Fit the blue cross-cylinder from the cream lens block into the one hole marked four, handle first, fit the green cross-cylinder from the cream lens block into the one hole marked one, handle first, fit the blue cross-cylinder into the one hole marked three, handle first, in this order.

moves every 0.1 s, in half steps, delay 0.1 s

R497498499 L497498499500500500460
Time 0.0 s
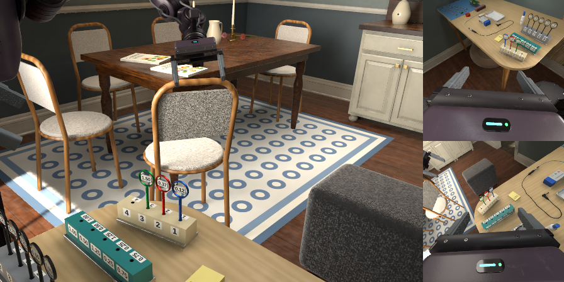C524 R436555382570560538535517408110e325551350 L498568493514557419401515493110e421485568

R497498499 L494500492501496502460
L492506477503490503460
L486512460505484506500
L484516446508476507462
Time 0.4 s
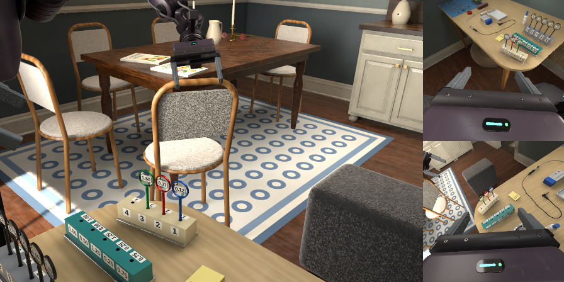C524 R436555382570560538535517408110e325551350 L497569489517559421402513488095e421485568

L482520436509472509500
L480520432509470511500
L480522432509470511500
L478522433509470511500
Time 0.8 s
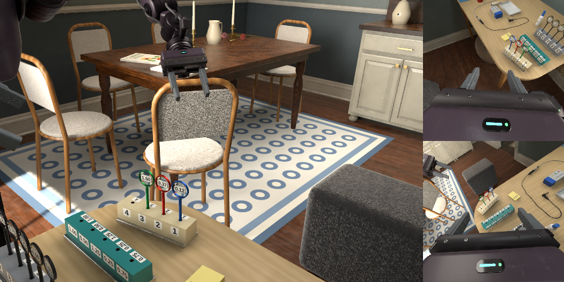C524 R436555382570560538535517408110e325551350 L493575473529567431406505465064e426488567

L478522433509470511500
L479522435511470510500
L482520440510472508500
L483516448508476507500
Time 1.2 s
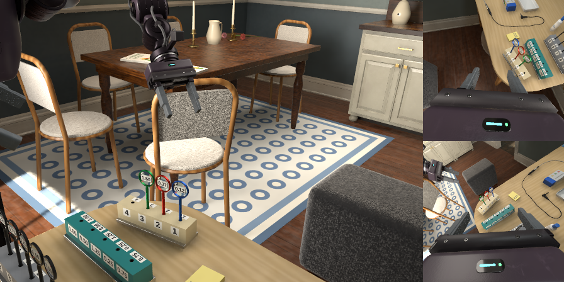C524 R436555382570560538535517408110e325551350 L489579460537573443415502447064e436498566

L487514456506476508500
L487514457506476508500e557666441
L483516453509476509500e560652409
L481518449509478509500e556612391
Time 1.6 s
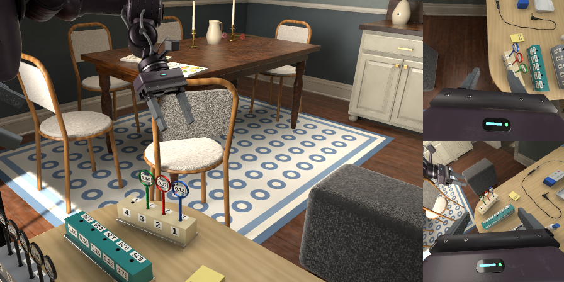C524 R436555382570560538535517408110e325551350 L487583450541578453426499432064e449528558

L482514451508482507500e548566397
L483512457507484506500e543522410
L483510462507484506500e545480420
L484512464507482506500e547448424
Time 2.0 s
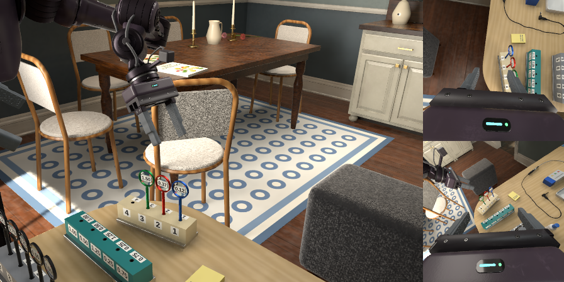C524 R435555381570560538535517408110e325551350 L483587438543583465438499422064e462541534

L485514463507480506500e544434423
L487512462505480506500e534432419
L488510468505484506500e523444430
L490508478504488505500e514464448
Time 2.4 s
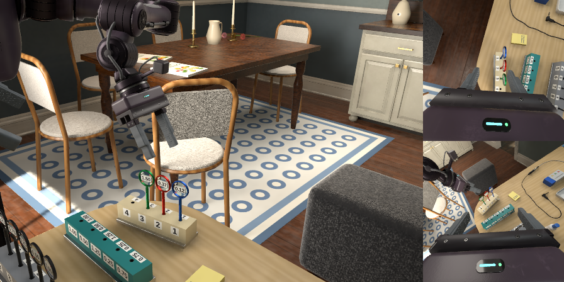C524 R435555381570560538535517408110e324551350 L481589430543586473448499414064e469530521

L493502490e504484470
R497498503 Le502492490
hold
hold
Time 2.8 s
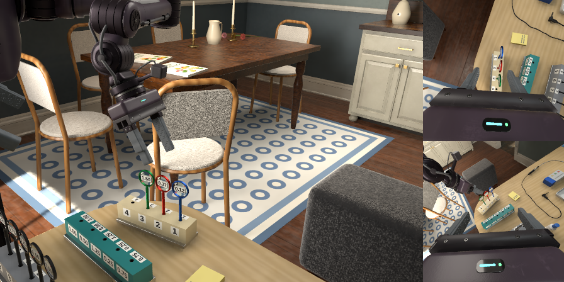C524 R435555381570560538535517408110e324551350 L480591428543587476452500412064e471525514

hold
hold
L499500503
hold
hold
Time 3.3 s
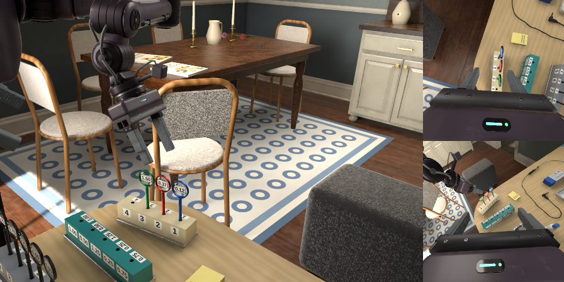C524 R435555381570560538535517408110e325552350 L480590428543587476452500412064e471525514

L498498501
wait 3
L496496502
hold
hold
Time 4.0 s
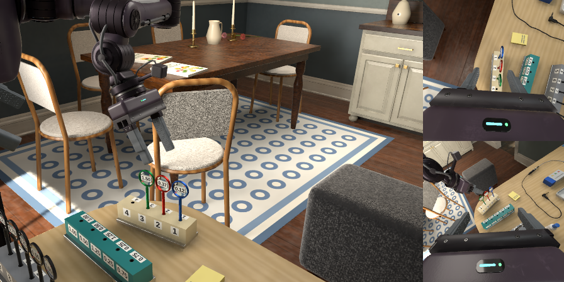C524 R435555381570560538535517408110e325552350 L480590428543587476452500412064e471525514

hold
L510510489500500500491e501496488
L523520472500500500473e501486473
L534530458e503484459
Re502498499 L539538451500500500470e502496455
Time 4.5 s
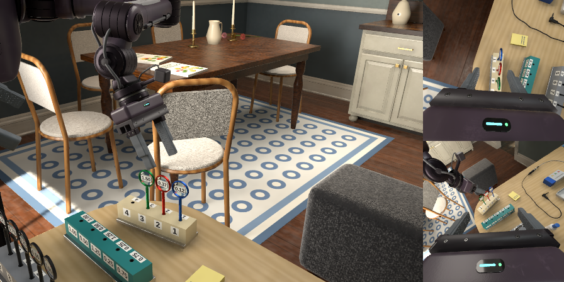C524 R435555382570560538535517408110e325552350 L483593423543587476452500412050e471522509

L538542459
L531540471500500500494
L519538485
L512526492
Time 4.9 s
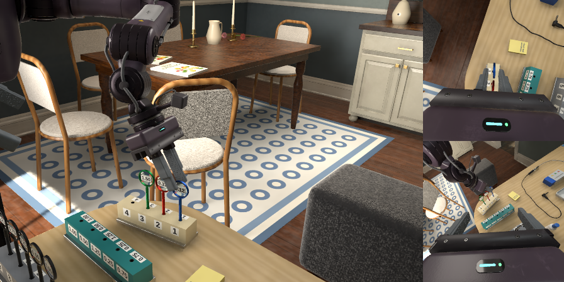C524 R435555381570560538535517408110e324551350 L491603415543588477452501412023e471525502

L505514498497500499500
hold
hold
hold
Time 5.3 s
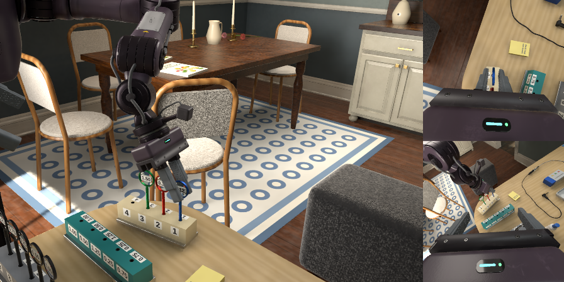C524 R435555381570560538535517408110e324551350 L493606414543587477452500412023e471526502

L499498503500500500478
hold
hold
L498498501
hold
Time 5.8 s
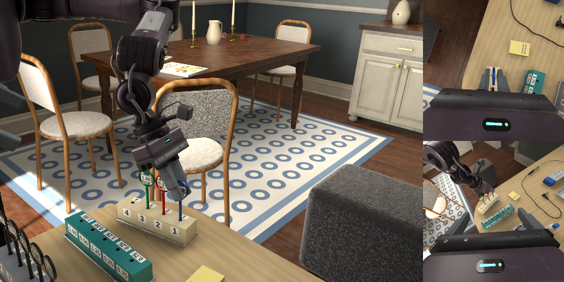C524 R435555381570560538535517408110e324551350 L493606414543587477452500412009e471526503

hold
hold
hold
L498480501
L498462501
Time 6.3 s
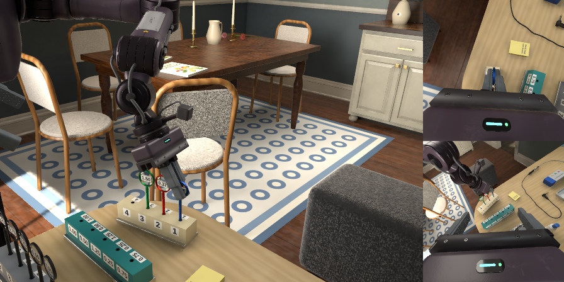C524 R435555381570560538535517408110e324551350 L493605414543587477452500412005e471526502

L498450501
L496446502
L499432503e503466497
L498416501e500440491
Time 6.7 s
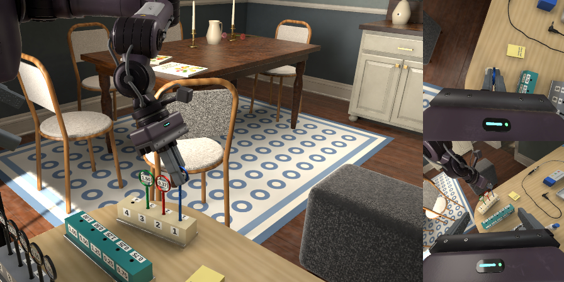C524 R435555381570560538535517408110e324551350 L493596414543587477452500412005e471522503

L498406501e494416492
L495402502e489410494
L480406514e483414501
L462416522e478414510
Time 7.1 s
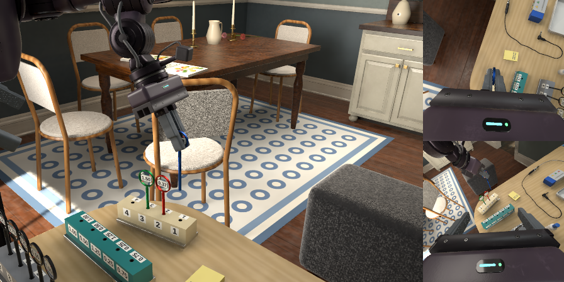C524 R435555381570560538535517408110e324551350 L492576414543587476452500412005e470506503

L438448537e475426518
L418480548e474436520
L413502550e474442516
L416516547e474448505
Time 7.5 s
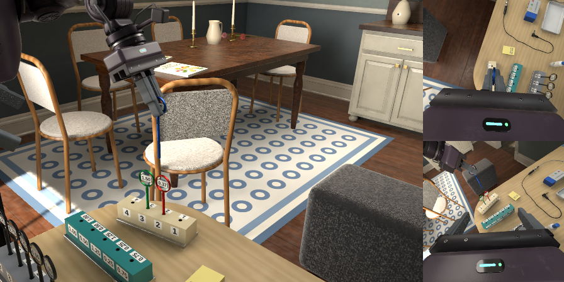C524 R435555381570560538535517408110e324551350 L477564423543587476452500412005e463485509

L435548536e489480490
L460576523e509516476
L483588510e519538469
L495584504e523550472
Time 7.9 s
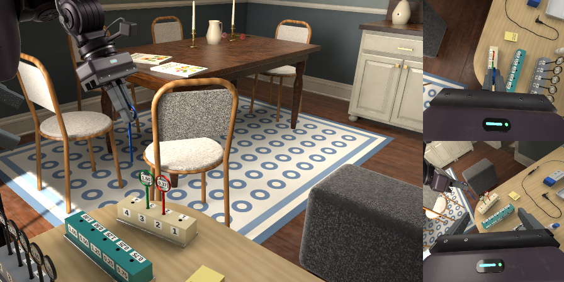C524 R435555381570560538535517408110e324551350 L465576429543587477452500412005e463486505

L499564503
L497540503
L495518504
hold
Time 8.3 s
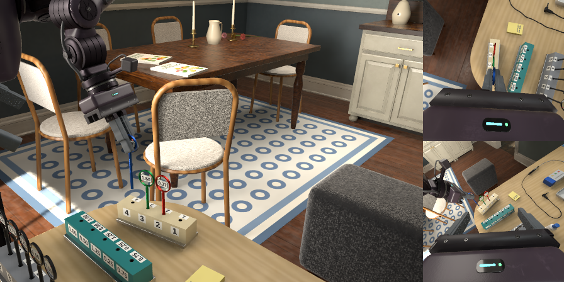C524 R435555381570560538535517408110e324551350 L465589429543587477452500412005e466492502

L498498501
hold
hold
hold
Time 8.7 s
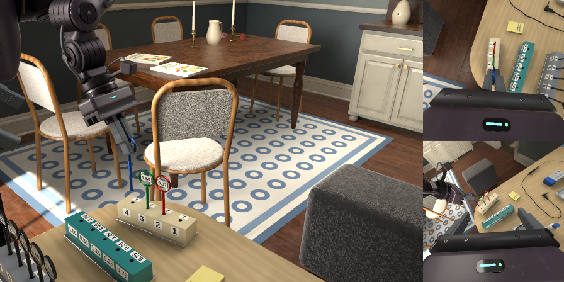C524 R435555381570560538535517408110e324551350 L465590429543587477452500412005e466492502

hold
L499508503
L501518502
L501524502
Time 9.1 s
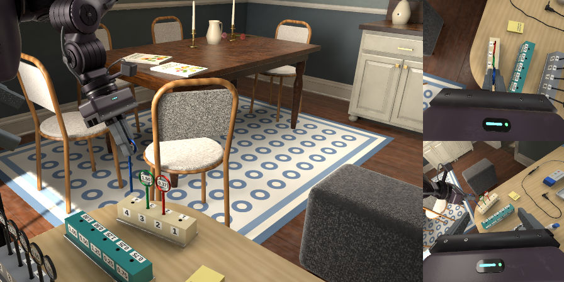C524 R435555381570560538535517408110e324551350 L465592429543587477452500412005e466493501

L499524503
L499520503
L498514501
L498512501
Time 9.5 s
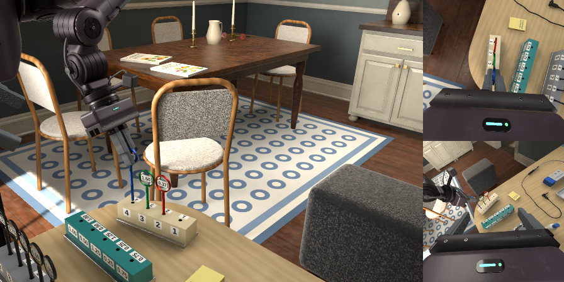C524 R435555381570560538535517408110e324551350 L465596429543587477452500412005e467496500

L497512503
L497518503
L499526503
L500528500
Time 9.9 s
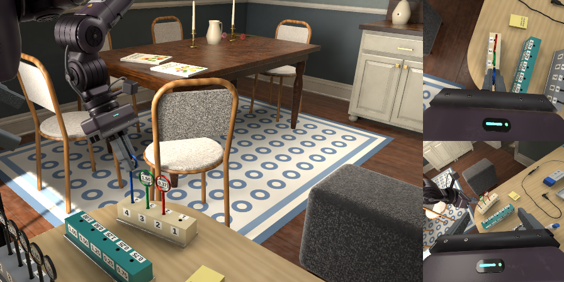C524 R435555381570560538535517408110e324551350 L465600429543587477452500412005e468498499

L498526501
L499520503e506528499
L499514503e508528507
Le504514505
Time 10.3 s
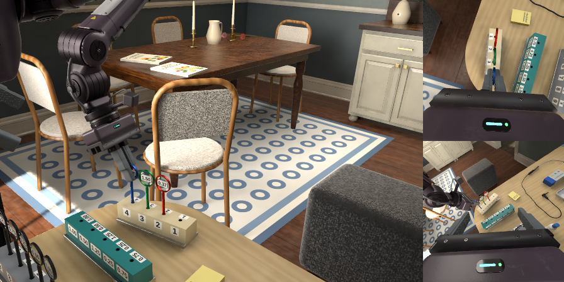C524 R435555381570560538535517408110e324551350 L465606429543587477452500412005e469502498

hold
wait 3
L498500501500500500519
hold
hold
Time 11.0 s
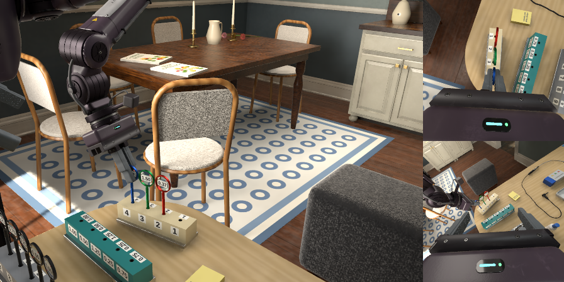C524 R435555381570560538535517408110e324551350 L465606429543587477452500412005e469504498

hold
L499500503
hold
L499496503500500500509
